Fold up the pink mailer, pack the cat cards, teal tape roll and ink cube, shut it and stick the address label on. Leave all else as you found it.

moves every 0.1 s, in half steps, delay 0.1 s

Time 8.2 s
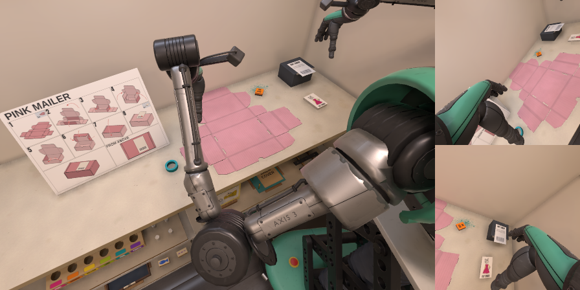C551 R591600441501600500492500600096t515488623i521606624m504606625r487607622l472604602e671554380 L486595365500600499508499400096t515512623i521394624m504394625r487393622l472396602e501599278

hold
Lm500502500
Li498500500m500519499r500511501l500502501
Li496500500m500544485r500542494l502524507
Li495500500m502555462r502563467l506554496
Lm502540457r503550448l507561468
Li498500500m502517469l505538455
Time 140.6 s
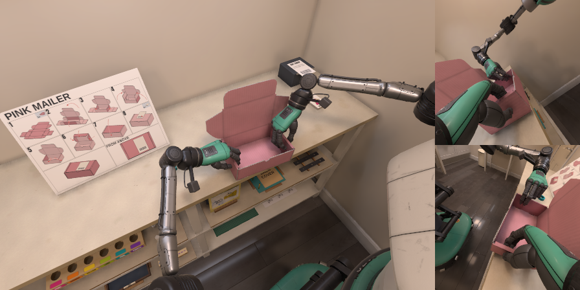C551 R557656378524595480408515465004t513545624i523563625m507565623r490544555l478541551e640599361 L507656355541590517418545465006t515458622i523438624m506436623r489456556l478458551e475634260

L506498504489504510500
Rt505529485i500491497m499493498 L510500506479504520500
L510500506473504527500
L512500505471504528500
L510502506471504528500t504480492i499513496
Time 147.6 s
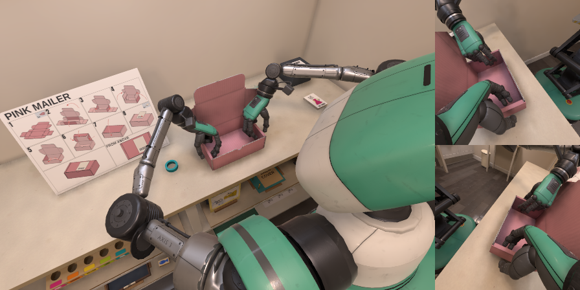C551 R534655393524595483411515458029t515525624i524569626m506570625r490540564l478540559e620599384 L487656368498593462412481456028t515475624i524432625m506432625r490460565l478460558e451620297

Rr500500502l501499501 Lr500500501l501501501
hold
R499496498503498505500 L499496498506500499500
R497490495510496515500 L498490496518502500500
R496486493516494523500 L498486492526502498500
R495486494518494527500 L500484491528502497500
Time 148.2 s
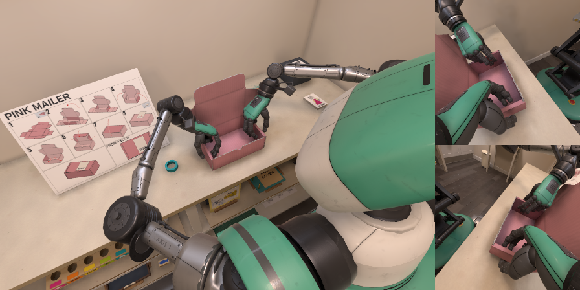C551 R533654392518598487410511457028t515525624i524569626m506569625r490540566l479539560e624599383 L487655368498595470412485455027t515475624i524432625m506432625r490460566l479461560e448620293

R496490496513496522500 L500486491528502497500
L499486494529502499500
L497490495522502500500
hold
hold
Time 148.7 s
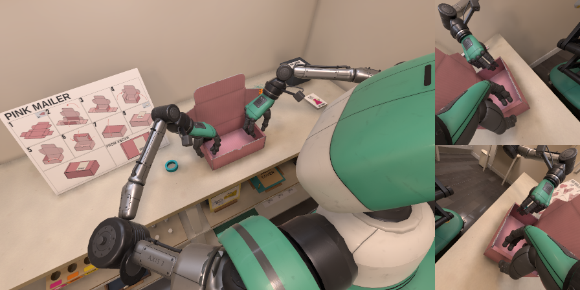C551 R532653392506600496411504455028t515525624i524569626m506569625r490540566l479539560e628599383 L487652367500600492411496455027t515475624i524432625m506432625r490460566l479461560e445621284

hold
hold
hold
R516464505504498503500t500494500i500506500m500506500e520480495 L494472496501490497500t500506500i500494500m500494500
R535432516507498505500t500488500i500511500m500511500 L487448491500480496500
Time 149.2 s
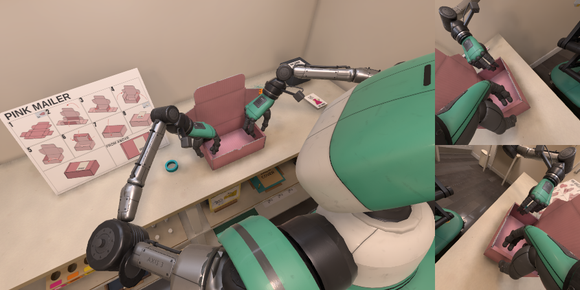C551 R533651392506600496411503455031t515524624i524570626m506570625r490540566l479539560e629598382 L486650367501600492412497453030t515476624i524431625m506431625r490460566l479461560e445621283

R558428531511498508500t500484500i500516500m500516500 L478444487499470494500
R574452541513498509500t500482500i500517500m500517500 L477460485499464494500e485478461
R583482554515498508500t500487500i500513500m500513500 L473470487496462493500e486478455
R582504562515498508500 L473472487496462493500
R582518564513498509500 L472472485498462492500
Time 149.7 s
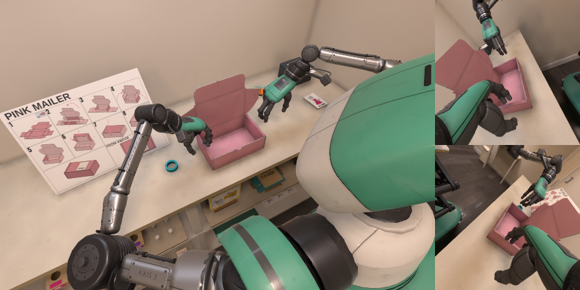C551 R551641404498600508411502454074t515502624i524592626m506592625r490540566l479539560e645596376 L481640363508599492431500428039t515480624i524426625m506426625r490460566l479461560e441615274

R582522564513498509500 L472474485499460494500
R582520564515498508500 L470474484499460494500
R582520564515498508500 L467478483497462495500
R582520564515498508500e531504478 L466482481496462493500
R580520565513498509500 L464484482498462492500
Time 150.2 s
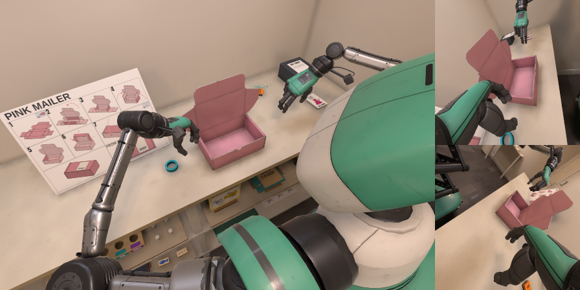C551 R572646422490597521412501452076t515501624i524592626m506592625r490540566l479539560e656600369 L473634359516598494460501408039t515480624i524426625m506426625r490460566l479461560e439611262

R580520565514498511500 L464484482499462494500
R581520562516498510500 L464484482499462494500
R581520562515498508500 L466484481497462495500
R582522564515498508500 L465484479496462493500
R580522565515498508500 L466484481498462492500
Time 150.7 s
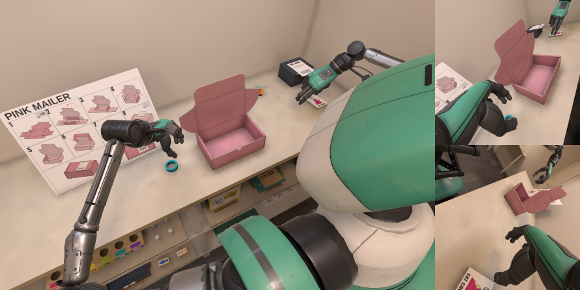C551 R593651439481592533413500451076t515501624i524592626m506592625r490540566l479539560e660602365 L464630355523597499494501400039t515480624i524426625m506426625r490460566l479461560e439607251

R575520561515498508500 L469486482499464494500
R547512537 L480490488498476496500
R518504513
R501498502502500499500
hold
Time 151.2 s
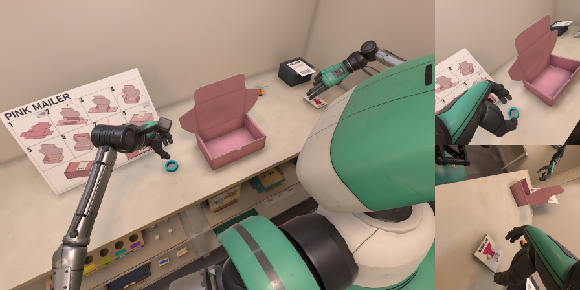C551 R603654447477589539414500450076t515501624i524592626m506592625r490540566l479539560e660604366 L460628353526596503512500401039t515480624i524426625m506426625r490460566l479461560e440604246

R499502498
R501520497e500496500
R505538497
R504538500
R502536499t500503500i500499500m500497500
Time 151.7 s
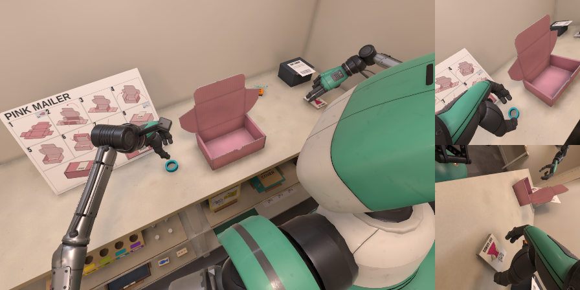C551 R604660447478589539414500450076t515501624i524592626m506592625r490540566l479539560e660604366 L460628353526597503512500401039t515480624i524426625m506426625r490460566l479461560e440604246

R500528500t500506500i500496500m500495500
R500526500m500495500
R500516500t500505500i500496500m500495500
Rt500505500i500496500m500495500
Rt500505500i500496500m500495500
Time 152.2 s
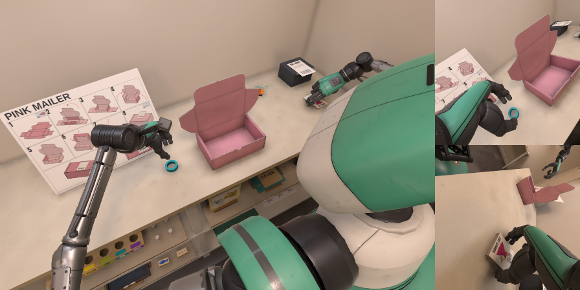C551 R604664447477589539414500450063t515509624i523588625m506585625r490540566l479539560e659605366 L460628353526597503512500401039t515480624i524426625m506426625r490460566l479461560e440604246

Rt500504500i501495500m500495500
Rt500504500m500495500
R503506501t500504500i501495500m500495500
Rt500499500m501500500
R503504501i501495500m500501500
R503498501i501494500
R503488501
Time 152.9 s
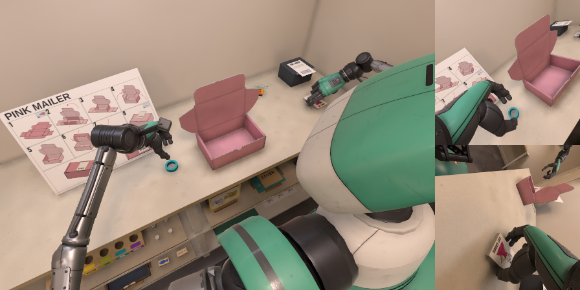C551 R604664447477589539414500450057t515511624i524585625m506582626r490540566l479539560e659605366 L460628353526597503512500401039t515480624i524426625m506426625r490460566l479461560e440604246

R501474502i500495500
R500462500500500500500i500495500
R500456500i500495500
R500454500i500495500
R500470500i500495500
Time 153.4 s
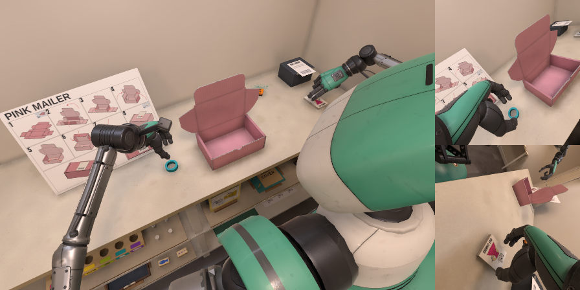C551 R604655447477589539414500450053t515511624i524576625m506582626r490540566l479539560e660603365 L460628353526597503512500401039t515480624i524426625m506426625r490460566l479461560e440604246

Ri500495500
Ri500496500
Ri500496500
Ri500496500
Ri500513500m500502500
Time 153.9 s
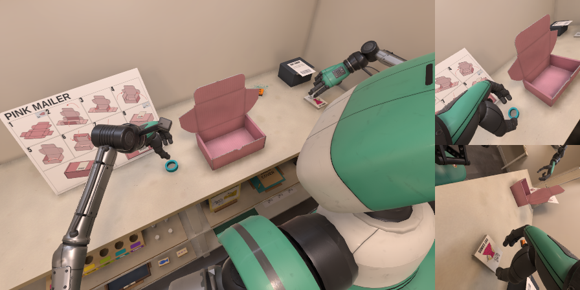C551 R604654447477589539413500450050t515511624i524569625m506582626r490540566l479539560e660603365 L460628353526597503512500401039t515480624i524426625m506426625r490460566l479461560e440604246

Rt500494500i500520500m500507500
Rt500491500i500520500m500510500
hold
hold
Rt500498500
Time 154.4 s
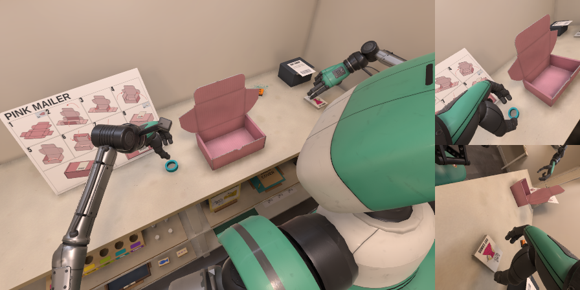C551 R604654447477589539414500450075t515501624i524592625m506592626r490540566l479539560e660603365 L460628353526597503512500401039t515480624i524426625m506426625r490460566l479461560e440604246

hold
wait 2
R502518499
R504538500500498500500
R504542500
R503534501t500503500i500497500m500497500
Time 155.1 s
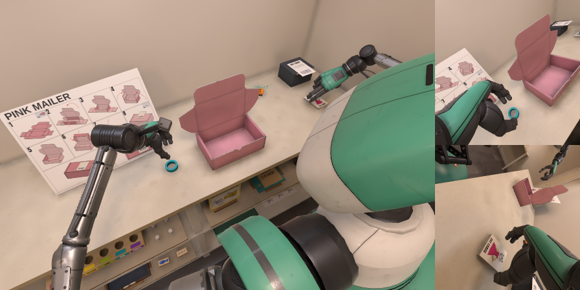C551 R605660447477589539414500449076t515501624i524592625m506592626r490540566l479539560e659605366 L460628353526597503512500401039t515480624i524426625m506426625r490460566l479461560e440604246

R500528500t500505500i500495500m500495500
R499526498t500505500
R499516498t500505500i500495500m500495500
Rt500505500i500495500m500495500
R503506501t500505500i500495500m500495500
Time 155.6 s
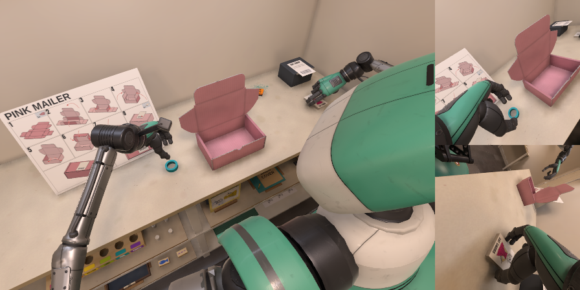C551 R604664447476589539414499449062t515508624i523586625m506585626r490540566l479539560e659606366 L460628353526597503512500401039t515480624i524426625m506426625r490460566l479461560e440604246

Rt500504500i501495500m500495500
Rt500504500i501495500m500495500
Rt500504500m500495500
Rt500499500i501494500m501500500
hold
R503498501m500500499
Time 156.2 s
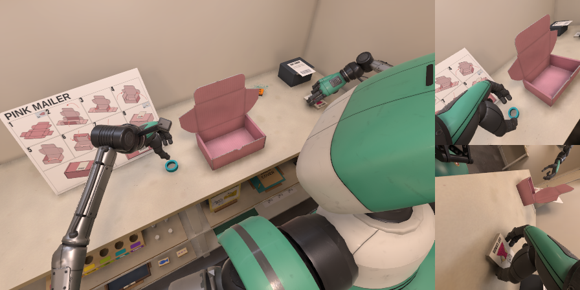C551 R604664447476589539414499449057t515510624i523584625m507581626r490540566l479539560e659606366 L460628353526597503512500401039t515480624i524426625m506426625r490460566l479461560e440604246

R503488501i500495500
R503474501i500495500
R501460502t500504500i500499500m500499500e504484498
R500454500t501511499i500497500m500495499r500501498l500500498e504482498
R499456498t501517498i500494499m500492498r500500497l501500497
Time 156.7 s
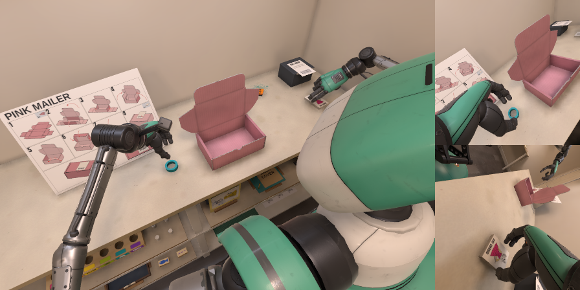C551 R605658447477589539414500449050t515514624i524579625m506579625r490540566l479539559e660603366 L460628353526597503512500401039t515480624i524426625m506426625r490460566l479461560e440604246

R500472500t500502500i500495500m500497500r500500501l501500500
Rt499502501i500496501m500497502r500500502l500500501
R500498500t499501501i500497501m500497502
Rt500503500i500496500m500496500
Rt500504500i500494500m500494500
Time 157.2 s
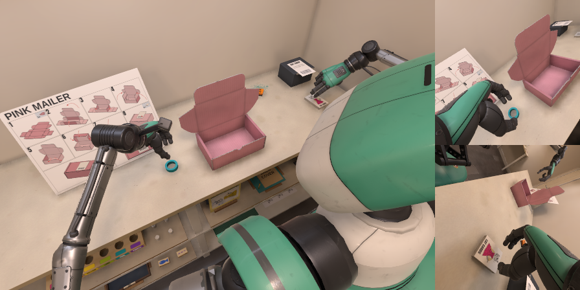C551 R604654447477589539414500449034t515522624i524571626m506572626r490540566l479539559e660603366 L460628353526597503512500401039t515480624i524426625m506426625r490460566l479461560e440604246

Rt500496500i500505500m500504500
Rt500489500i500512500m500511500
Rt500484500i500517500m500517500
Rt500482500i500517500m500517500
Rt500488500
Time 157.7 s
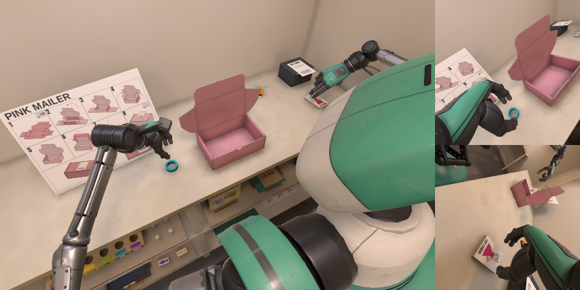C551 R604654447477589539414500449063t515508625i524586626m506586626r490540566l479539559e660603366 L460628353526597503512500401039t515480624i524426625m506426625r490460566l479461560e440604246

hold
hold
hold
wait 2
R503520501500498500500
R506538504500496500500
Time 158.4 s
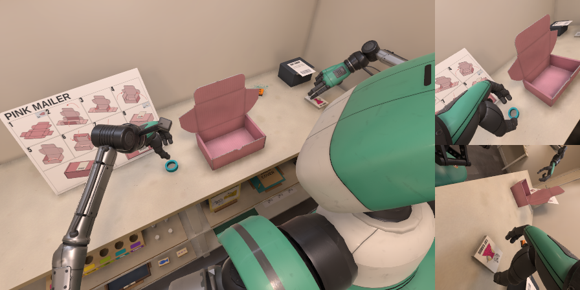C551 R605655447477589539414500449075t515501624i524592626m506592626r490540566l479539559e660603366 L460628353526597503512500401039t515480624i524426625m506426625r490460566l479461560e440604246

R505542502
R503534501t500503500i500499500m500497500
R500528500t500505500i500496500m500495500
R500526500t500505500
R500516500t500505500i500496500m500495500
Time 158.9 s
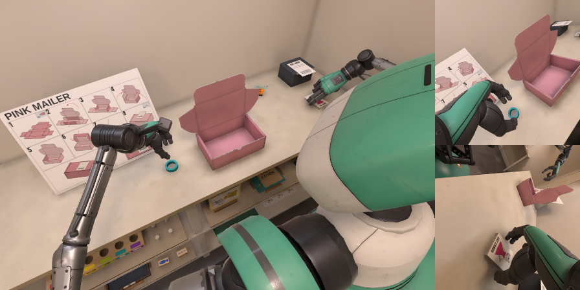C551 R605664448476589538415500447068t515505624i523589626m506588626r490540566l479539559e658606367 L460628353526597503512500401039t515480624i524426625m506426625r490460566l479461560e440604246

Rt500505500i500496500m500495500
R502506499t500504500m500495500
Rt500504500i501496500m500495500
Rt500504500i501495500m500495500
Rt500504500m500495500
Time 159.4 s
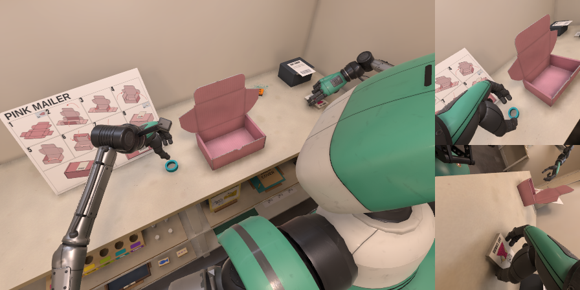C551 R605665447475589538415499447058t515511624i523588625m506581626r490540566l479539559e658606367 L460628353526597503512500401039t515480624i524426625m506426625r490460566l479461560e440604246

Rt500499500m500500499
R503504501i501495500
R503498501
R503488501i501495500
R503474501i501495500
R500462500i500495500
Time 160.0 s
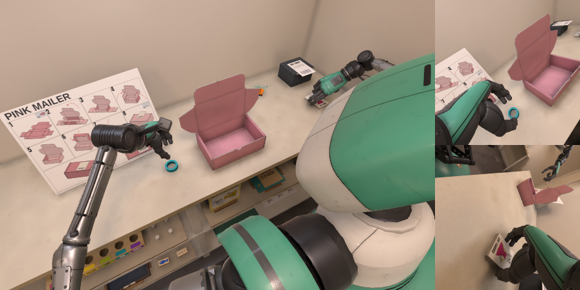C551 R605662447476589538415500448056t515510624i524582625m506581625r490540566l479539559e659605367 L460628353526597503512500401039t515480624i524426625m506426625r490460566l479461560e440604246

R500454500i500495500
R500454500i500495500
R500470500i500495500
Ri500495500
Ri500495500
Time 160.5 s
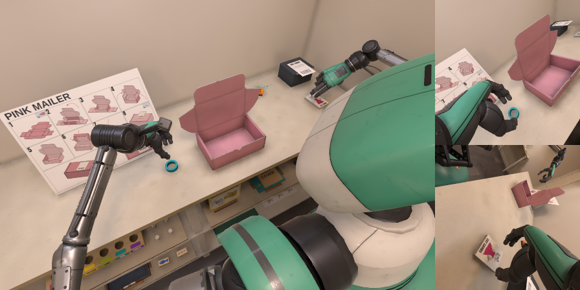C551 R605654447476589538415500448052t515510624i524574625m506581625r490540566l479539559e659603366 L460628353526597503512500401039t515480624i524426625m506426625r490460566l479461560e440604246

Ri500495500
Ri500495500
Rt500499500i500514500m500504501
Rt500494500i500521500m500509501
Rt500492500i500521500m500511500
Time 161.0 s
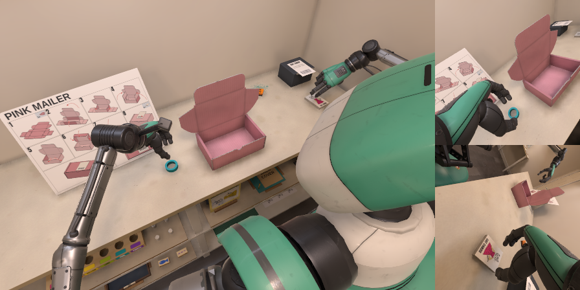C551 R605654447476589538415500448060t515508624i524582626m506585626r490540566l479539559e659603366 L460628353526597503512500401039t515480624i524426625m506426625r490460566l479461560e440604246

Rt500493500
hold
hold
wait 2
R498504501489506496500
R499510503479512490500
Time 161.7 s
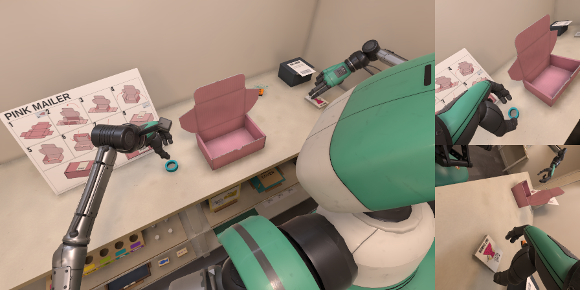C551 R605654447477589538415500448076t515501624i524592626m506593625r490540566l479539559e659603367 L460628353526597503512500401039t515480624i524426625m506426625r490460566l479461560e440604246

R498514505474514488500e468494525
R498516505474514488500
R497514504474514488500
R499518503474514488500
R499522503482510491500
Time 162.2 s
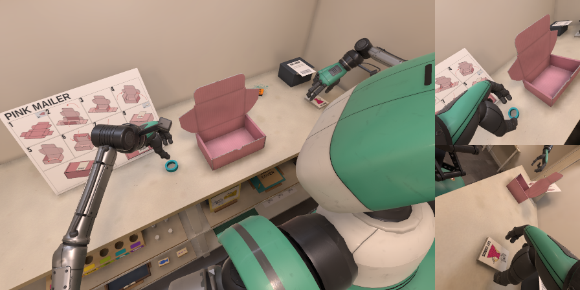C551 R605658448489598518409497459076t515501624i524592626m506593625r490540566l479539559e649603373 L460628353526597503512500401039t515480624i524426625m506426625r490460566l479461560e440604246

R499528503491506496500
R500534500
R502534499
R502520499500500500500
hold
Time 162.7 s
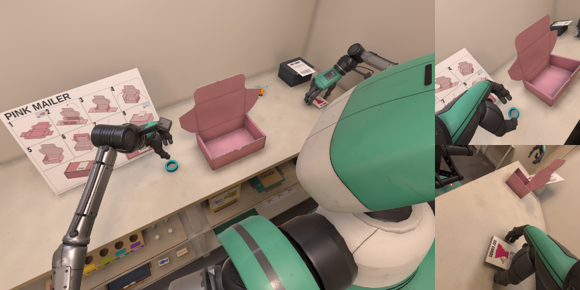C551 R605665448493599512407498463076t515501624i524592626m506593625r490540566l479539559e647606375 L460628353526597503512500401039t515480624i524426625m506426625r490460566l479461560e440604246

R501510502
hold
hold
R502506499t500504500i500498500m500497500
R503502501t500506500i500496500m500495500
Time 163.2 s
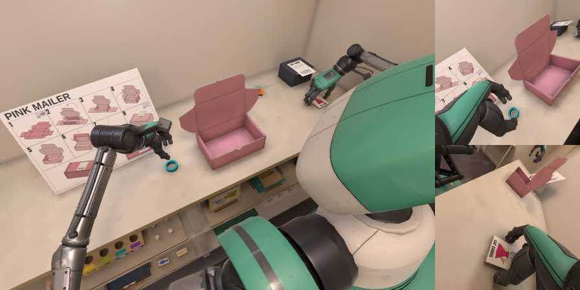C551 R605665448494599512407499463076t515501624i524593625m506592625r490540566l479539559e647606375 L460628353526597503512500401039t515480624i524426625m506426625r490460566l479461560e440604246

Rm500495500
R500502500t500506500i500495500m500495500
Rt500506500i500495500m500495500
Rt500506500i500495500m500495500
Rt501506500i500495500m500495500
